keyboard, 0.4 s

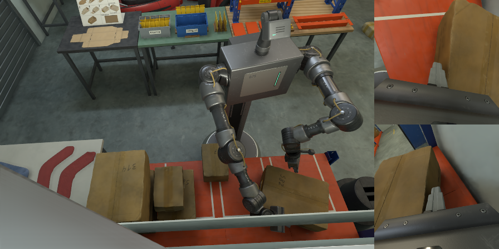R 437 1202 183, 80 60 -4, -16 14 -98, 0. L 536 1203 448, 32 88 -36, -43 -20 -88, 0. Base. Camera 1318, -5 84 54, 100 6 0

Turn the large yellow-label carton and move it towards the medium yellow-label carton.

R> d4 f7 w10 L> a3 f7 s10
